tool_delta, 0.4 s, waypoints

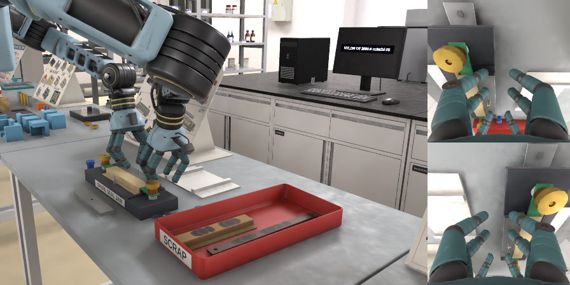R -119 328 892, -16 97 19, -77 0 -63, 32, tips 19 -24 131, 19 24 131, -19 24 131, -19 -24 131. L -207 328 1000, 15 97 -20, 78 0 62, 33, tips 19 25 131, 19 -25 131, -19 -25 131, -19 24 131. Base. Camera 1232, 0 27 96, 100 0 0

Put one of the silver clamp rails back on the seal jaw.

R501501485500499501501t500500500i500500500m500500500r500501500 L500499486500499500499t500500500i500500500m500500500r500500500 B500500500
